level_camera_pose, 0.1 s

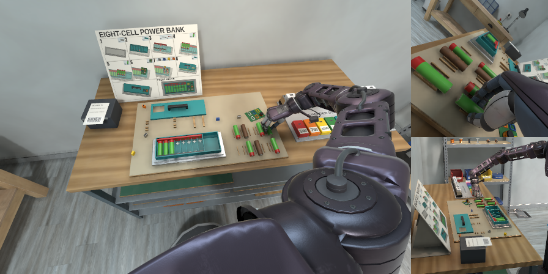R 265 586 431, -13 99 -1, -98 -13 -12, 13, tips 12 26 105, 20 52 106, 6 52 106, -8 34 51, -18 33 46. Base. Camera 614, 0 84 55, 100 0 0
R566646358487599499402487488013t500500500i500500500m500500500r500500500l500500500 B500500500

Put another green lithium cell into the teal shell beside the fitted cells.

R566643358487599499402487487000t502518494i498490496m499491496r500500499l500500499
